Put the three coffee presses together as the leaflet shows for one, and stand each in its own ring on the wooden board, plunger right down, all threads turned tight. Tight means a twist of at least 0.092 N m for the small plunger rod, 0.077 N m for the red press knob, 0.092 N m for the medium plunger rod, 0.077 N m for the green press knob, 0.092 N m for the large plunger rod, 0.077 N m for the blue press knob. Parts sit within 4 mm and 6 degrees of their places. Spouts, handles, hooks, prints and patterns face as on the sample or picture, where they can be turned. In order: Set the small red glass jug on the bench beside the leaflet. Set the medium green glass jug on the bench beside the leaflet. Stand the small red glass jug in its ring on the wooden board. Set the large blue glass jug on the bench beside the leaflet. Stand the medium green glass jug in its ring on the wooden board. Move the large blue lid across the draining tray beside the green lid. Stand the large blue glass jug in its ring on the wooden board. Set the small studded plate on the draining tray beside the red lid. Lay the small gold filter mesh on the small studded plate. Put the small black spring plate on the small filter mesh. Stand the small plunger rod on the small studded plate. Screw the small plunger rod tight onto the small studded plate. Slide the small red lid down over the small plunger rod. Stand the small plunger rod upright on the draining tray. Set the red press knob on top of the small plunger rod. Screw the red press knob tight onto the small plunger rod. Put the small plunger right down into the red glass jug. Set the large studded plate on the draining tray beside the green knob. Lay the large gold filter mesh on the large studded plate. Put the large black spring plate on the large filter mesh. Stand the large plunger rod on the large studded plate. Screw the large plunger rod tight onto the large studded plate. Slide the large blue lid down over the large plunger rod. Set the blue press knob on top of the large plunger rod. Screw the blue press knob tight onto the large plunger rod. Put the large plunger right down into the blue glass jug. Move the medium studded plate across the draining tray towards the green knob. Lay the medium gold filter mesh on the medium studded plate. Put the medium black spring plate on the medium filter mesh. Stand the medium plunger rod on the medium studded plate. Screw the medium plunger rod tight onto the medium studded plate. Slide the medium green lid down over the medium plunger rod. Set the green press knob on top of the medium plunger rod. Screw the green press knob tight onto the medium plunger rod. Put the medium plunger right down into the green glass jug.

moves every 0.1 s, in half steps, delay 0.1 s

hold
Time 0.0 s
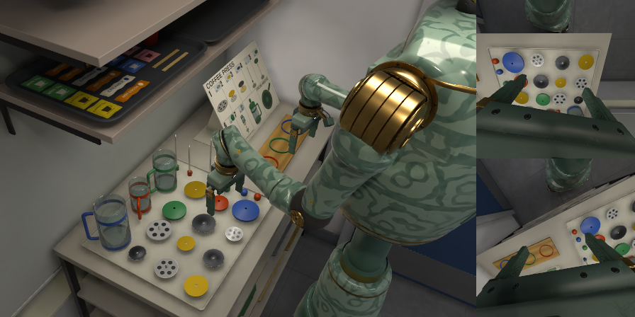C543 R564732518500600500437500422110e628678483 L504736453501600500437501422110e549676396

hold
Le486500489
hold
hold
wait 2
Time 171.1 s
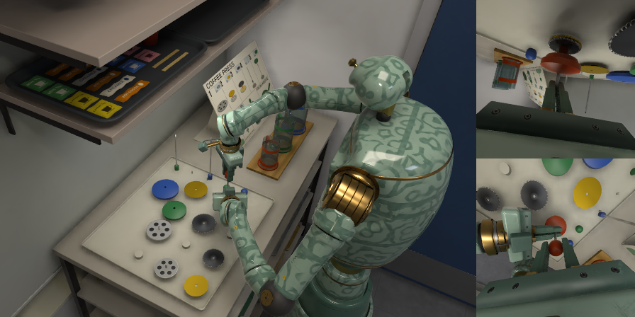C543 R505760503500600501468500595026e557707552 L505780506491546588401500490004e541758391

R502500499500612500500
R503500498500612500500
R502502496501612502500
R502502496501610502500
R502502496500612503500
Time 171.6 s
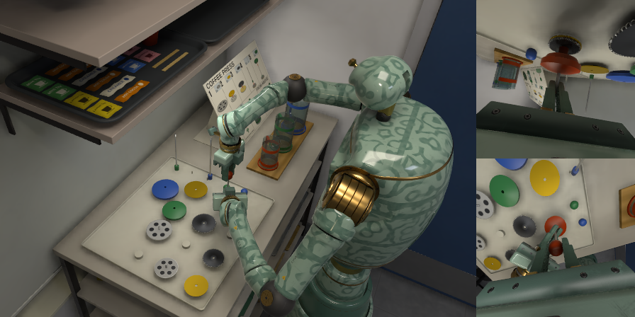C543 R505760503500600501564499577026e556700552 L506780506491546588401500490004e541758391

R502502496500612503500e499464496
R502502496498612501500
R500502497498612501500
R500502497498612501500
R500504497501610502500
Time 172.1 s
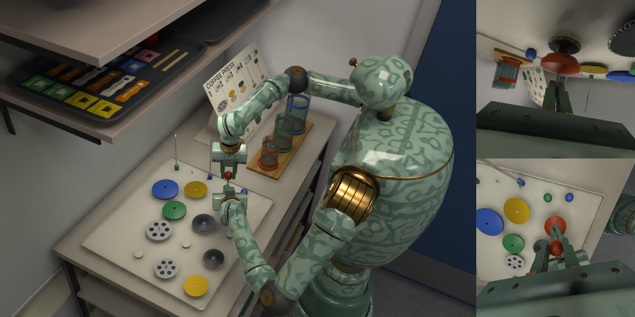C543 R505759503500600501599500486026e556691551 L505780505491546588401500489004e541758391

R500504497501610502500
R500504497501610502500
R502504499500612503500e499468486
R500504500500612503500
R500504500501612502500
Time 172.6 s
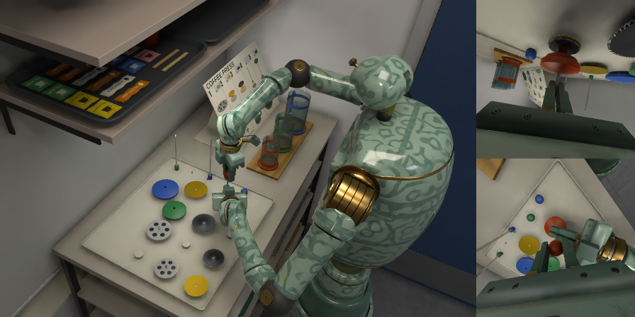C543 R505759503500600500540500409026e556683549 L505780505491547588401501489004e541758392

R500504500501612502500e499484486
R500504500501610502500e499498496
R498504501501612502500e499500496
R500504503501612502500e498498494
R500504503503612500500e500500497
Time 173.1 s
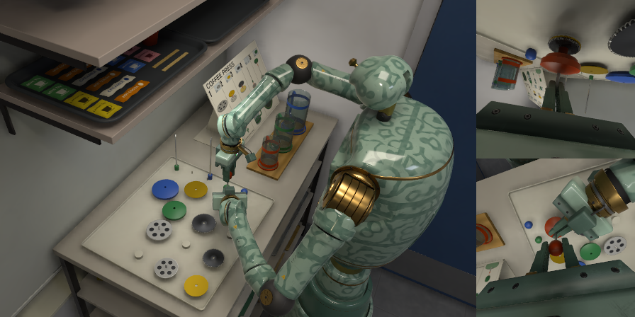C543 R505759502500600500443500418026e556679546 L505780506491548588401501489004e541758392

R501504502503612500500
R500504503503604500500
R501504502503566500500
hold
hold
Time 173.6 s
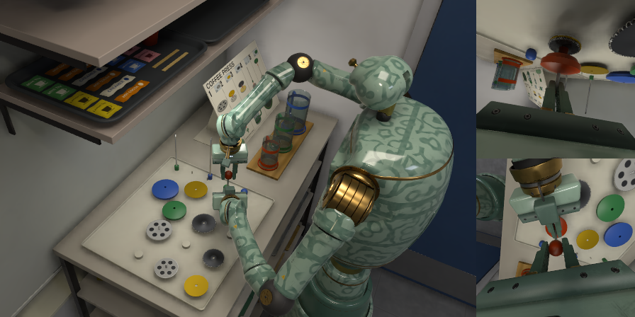C543 R505759502500600500400500493026e556676544 L505780506491548588401500490004e541758392

hold
R501504502500498500510
R501504502500498500509
hold
hold
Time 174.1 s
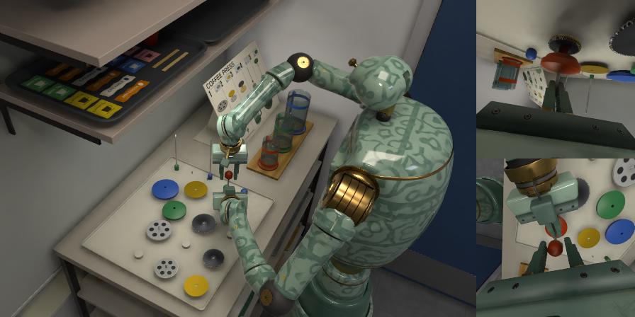C543 R505760503500600500400500494035e556676544 L506780506491547588401500490004e541758392

R502498499502474499500
R502498499500430500500
R500498500499398498500
R498498501499388498500
R500500500499386498500
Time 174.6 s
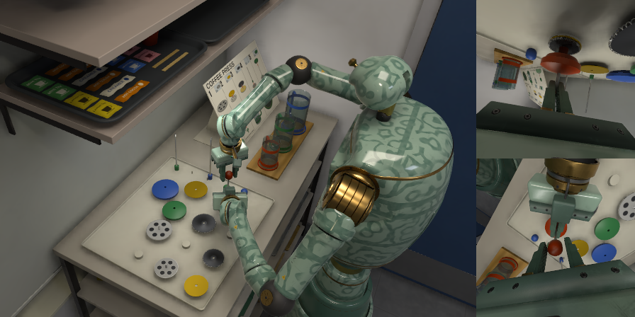C543 R505760502500600500417500444035e556680546 L506780506491547588401500490004e541758392

R500500500500386500500
R502498499500386500500
R500498500499386498500
R500500500499384498500
R500500500500386500500
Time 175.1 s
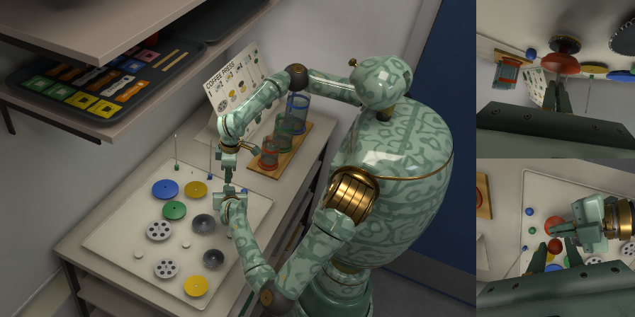C543 R505760503500600500506500400035e556689551 L506780506491547588401500490004e541758392

R502498499500386500500
R502498499502386499500
R500500500502386499500
R500500500499386498500
R500500500499386498500
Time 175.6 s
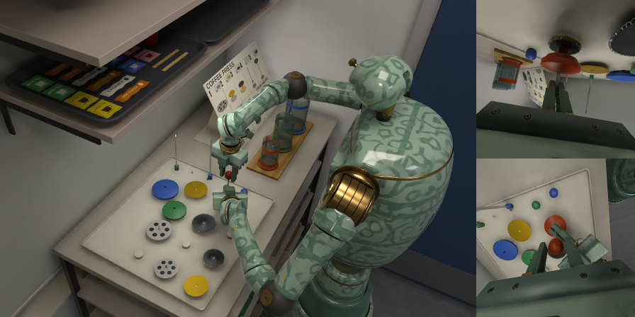C543 R505760502500600501590500456035e556698552 L506780506491547588401500490004e541758392

R500498500500386500500
R502498499500386500500
R502498499500386500500
R502500499500386500500
R500500500500384500500
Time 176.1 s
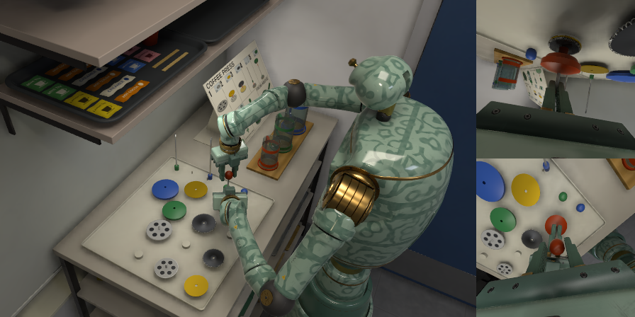C543 R505760503500600500584500555035e557706552 L506780506491547588401500490004e541758392

R500500500502386499500
R500500500502386499500
R502498499500386500500
R500498500500386500500
R501500502500386500500
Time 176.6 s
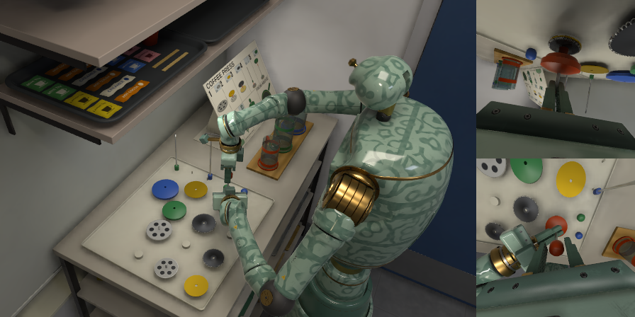C543 R505760502500600500494500600035e557712551 L506780506491547588401500490004e541758392

R500500500500386500500
R500498500500386500500
R502498499502386499500
R502500499502410499500
R500500500500454500500
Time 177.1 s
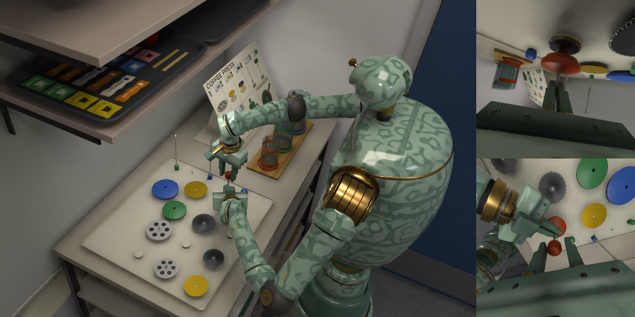C543 R505760502500600500412500547035e558718548 L506780506491547588401500490004e541758392

hold
hold
R502500499500502500486
hold
hold
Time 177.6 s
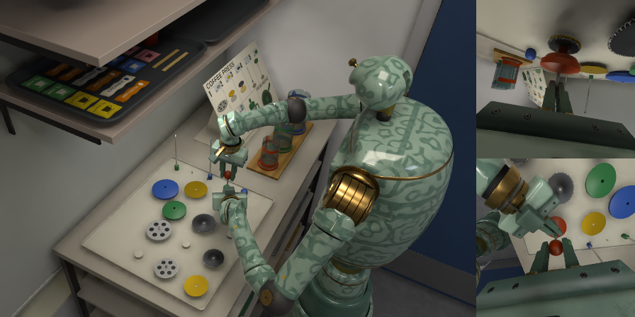C543 R505760502500600500407500537026e559720548 L505780506491547588401500489004e541758392

hold
R501498502500524500494
R500498500500570500500
R500500500500602500500
R500500500501612502500
R502500499501616502500
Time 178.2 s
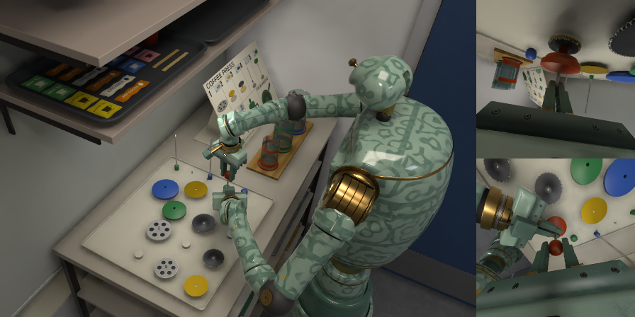C543 R505760503500600500430500572026e558717549 L505780506491547588401501489004e541758392

R502500499498616501500
R502500499498614501500
R502500499498614501500
R502500499500614500500
R500500497500614500500
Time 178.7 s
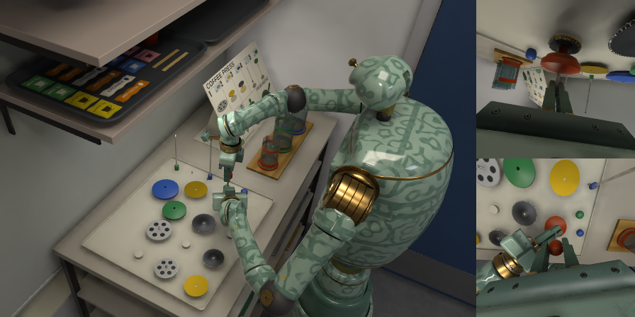C543 R505760503500600500527500596026e557710551 L505780506491547588401500489004e541758391

R500500497500614503500
R502500496500616503500
R502500496500614503500
R500502497498614501500
R500502497498614501500
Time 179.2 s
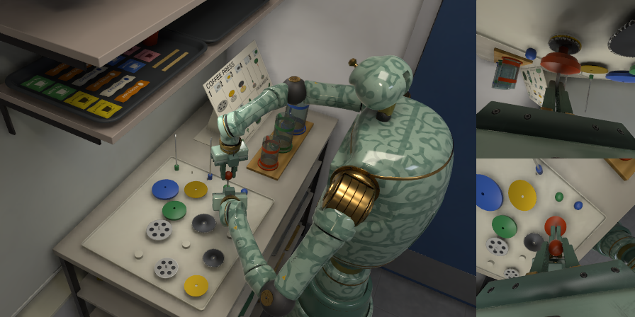C543 R505760503500600501597500525026e556702552 L505780505491546588401500489004e541758391

R500502497500614503500
R500502497501614502500
R500502497501614502500
R500502497500614503500
R500502497500614503500
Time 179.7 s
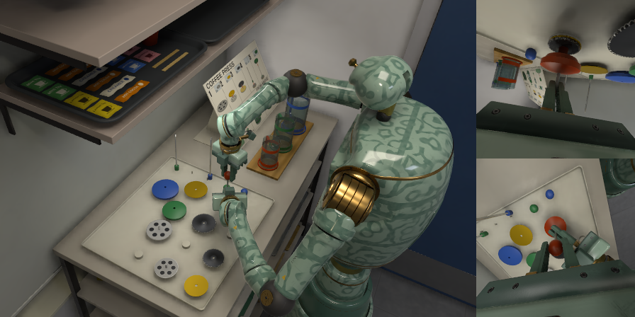C543 R505760503501600501570500429026e556695552 L505780505491547588401501489004e541758391

R499502498501616502500
R499502498501616502500
R500502500501616502500
R500504500501614502500
R500504500501614502500
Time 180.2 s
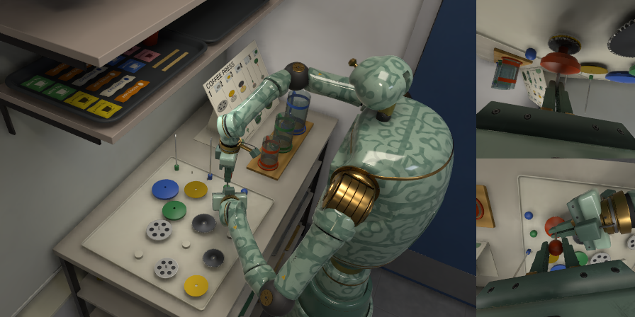C543 R505760502501600500474500404026e556687550 L505780506491547588401501489004e541758392

R501504502502614503500
R501504502504614502500
R501504502503614500500
R501504502501590502500
R501504502500546500500
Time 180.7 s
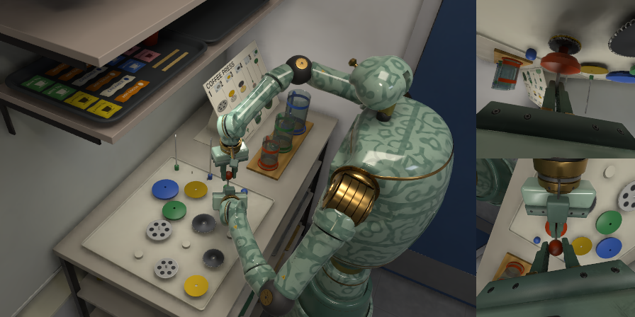C543 R505760502500600500403500474026e556679546 L505780506491547588401500489004e541758392

hold
R501504502502500499500
hold
hold
R501504502500498500510
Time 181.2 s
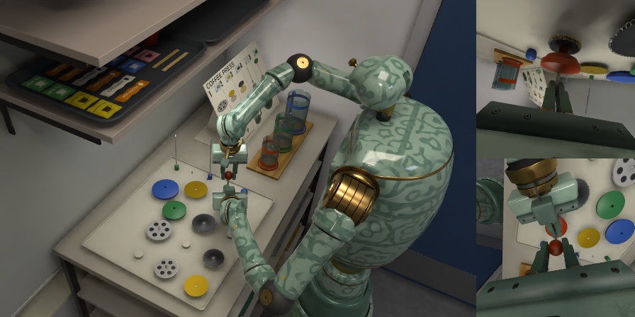C543 R505760502500600500400500495026e556677545 L506780506491547588401500490004e541758392

R501504502500498500509
hold
hold
R502498499502474499500
R502498499500430500500
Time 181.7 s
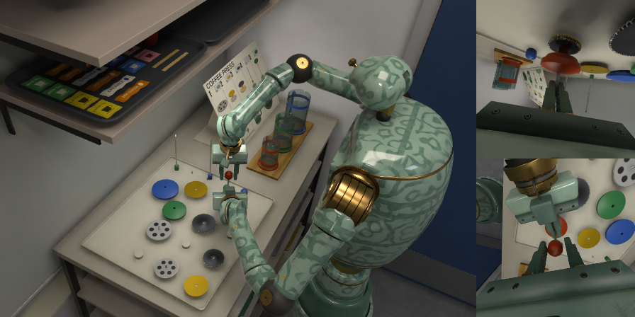C543 R505760503500600500400500494035e556678545 L506780506491547588401500490004e541758392

R500498500499398498500
R500498500499386498500
R500500500499386498500e500530516
R502500499500386500500
R502498499500386500500
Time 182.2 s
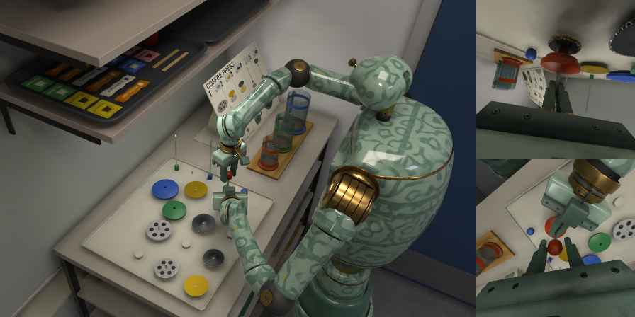C543 R505760503500600500438500421035e556685549 L506780506491547588401500490004e541758392

R500498500499386498500
R500500500500384497500
R500500500500386500500
R500498500500386500500
R500498500500386500500
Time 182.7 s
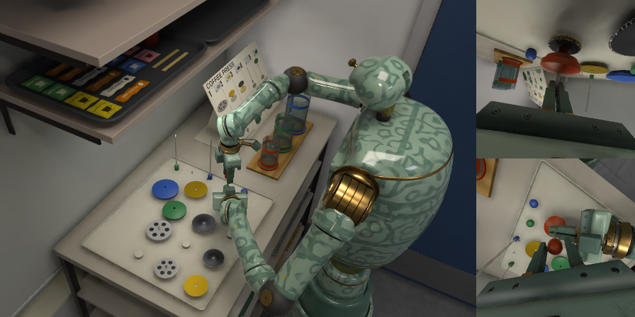C543 R505760502500600500537500407035e556693552 L505780506491547588401500490004e541758392

R500500500500386500500
R500500500502386499500
R502500499502384499500
R502500499499386498500
R500498500499386498500
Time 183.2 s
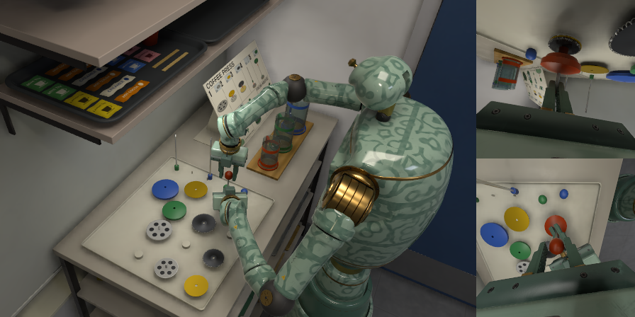C543 R505760502500600501599500485035e556702552 L506780506491547588401500490004e541758392

R500498500500386500500
R502500499500384500500
R502500499500386500500
R500498500500386500500
R500498500500386500500
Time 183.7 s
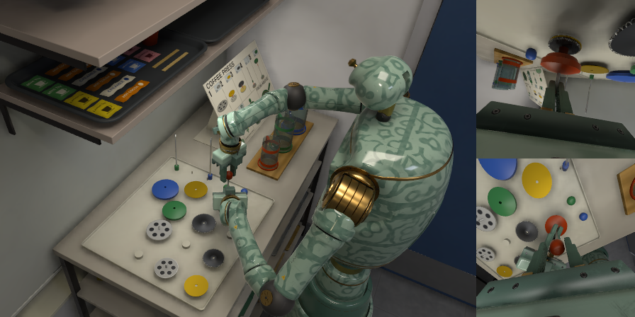C543 R505760502500600500563500578035e557709552 L506780506491547588401500490004e541758392

R500500500502386499500
R500500500502386499500
R500500500500384500500
R502498499500386500500
R503498500500386500500
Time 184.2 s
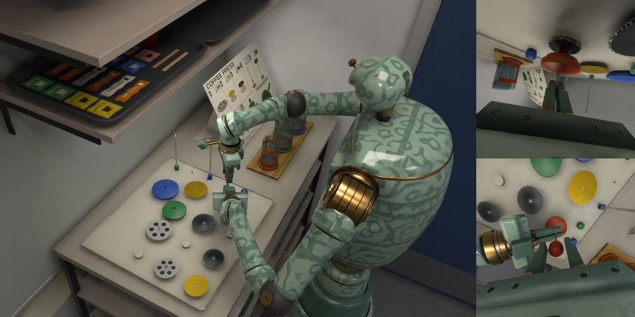C543 R505760502500600500464500593035e558715549 L506780506491547588401500490004e541758392

R500500500500386500500
R500500500500410500500
R500500500500454500500
hold
hold
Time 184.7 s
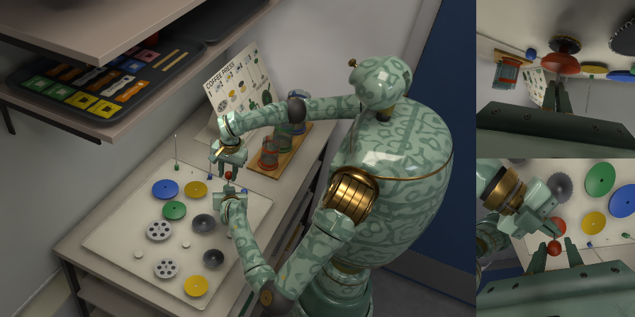C543 R505760502500600500407500537035e559720548 L506780506491547588401500490004e541758392

R503498500500502500486
hold
hold
hold
R498500501500524500500
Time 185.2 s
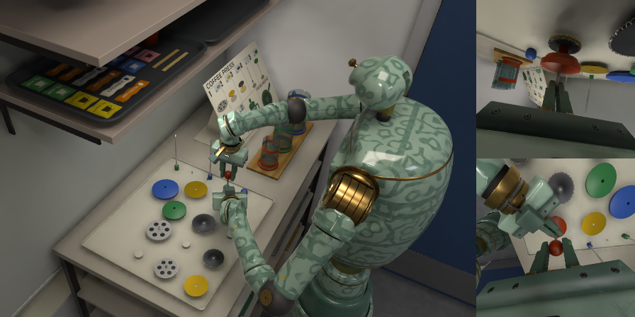C543 R505760502500600500407500537026e559720548 L505780506491547588401500489005e541758392

R500500500501570502493
R500500500501602502504
R500500500501614502500
R500498500500614500500
R502500499500616500500
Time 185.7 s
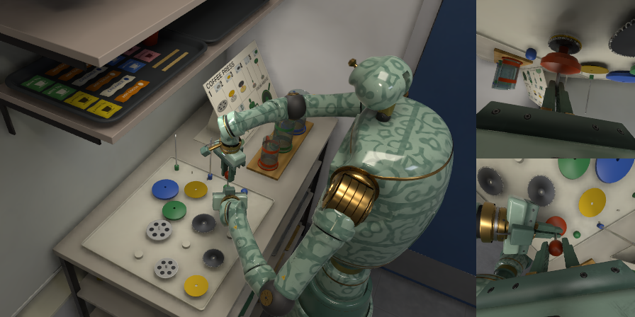C543 R505760503500600500447500585026e558716550 L505780506491547588401500490005e541758392

R502500499501616502500
R502500499500614503500
R502500499498614501500
R502500499498614501500
R502500496501614502500
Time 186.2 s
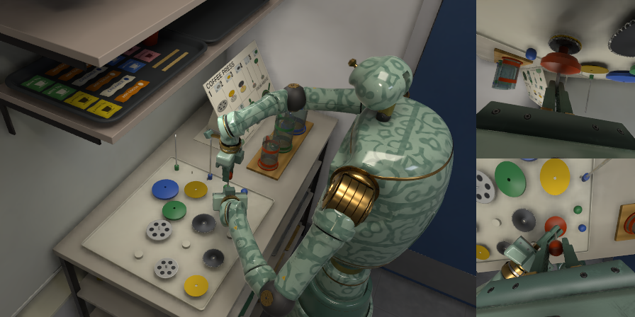C543 R505760503500600500547500588026e557709552 L506780505491547588401500490004e541758391

R502500496501614502500
R502500496498614501500
R500502497498614501500
R500502497500616503500
R499502496500616503500
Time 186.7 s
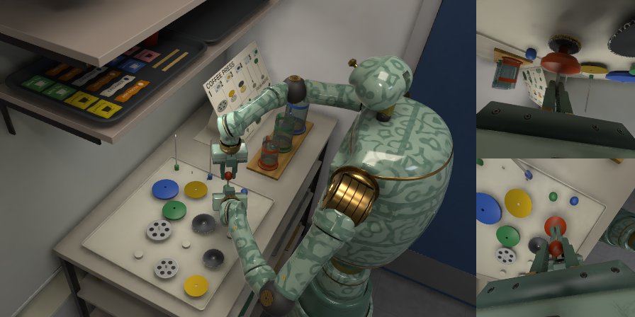C543 R505760503501600501600499505026e556701552 L505780505491547588401500489004e541758391

R500502497500614503500
R500502497500614503500
R500502497500614503500
R499502498501614502500
R499502498501614502500
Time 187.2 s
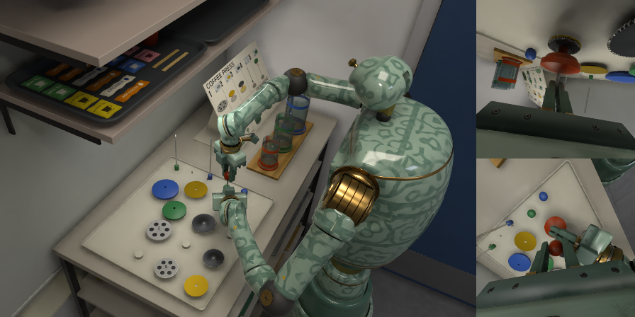C543 R505760503500600500554500416026e556694552 L505780505491547588401501489004e541758391

R499502498501616502500
R500504500501616502500
R500504500502614503500
R498504501502614503500
R500504503501614502500
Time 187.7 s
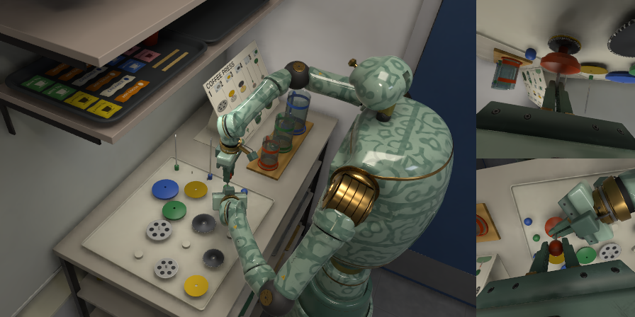C543 R505760502500600500454500411026e556686549 L505780506491547588401501489004e541758392

R500504503501614502500
R501504502503614500500
R501504502503590500500
R501504502503546500500
hold
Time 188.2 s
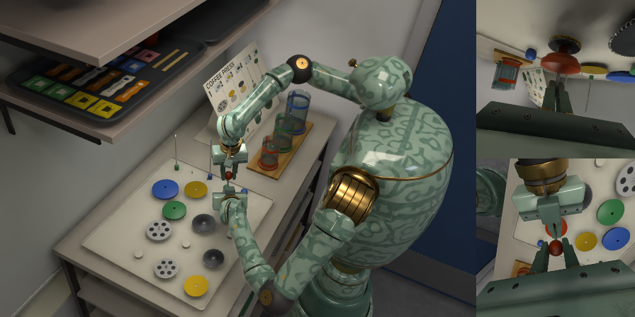C543 R505760502500600500401500489026e556678545 L505780506491547588401500489005e541758392

hold
R502504503500498500510
R502504503500498500509
hold
hold
